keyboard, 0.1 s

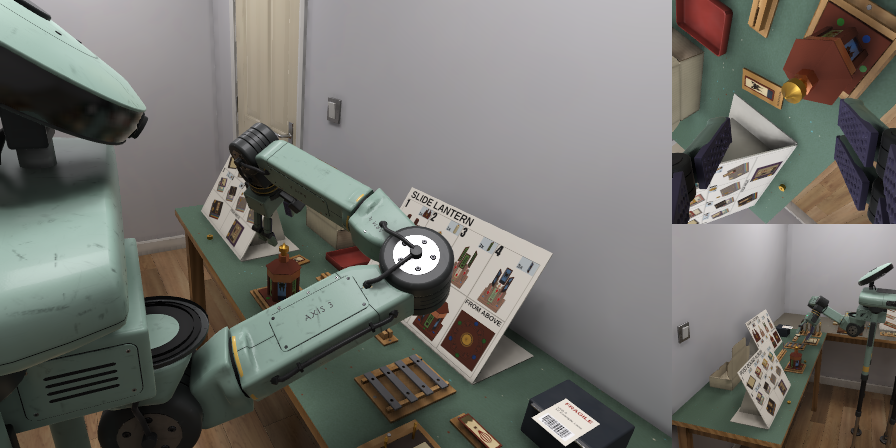R -103 387 890, 10 82 57, -50 53 -68, 70. Base. Camera 1438, 2 39 92, 100 -6 0

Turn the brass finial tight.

> a2 r2 s2 i1
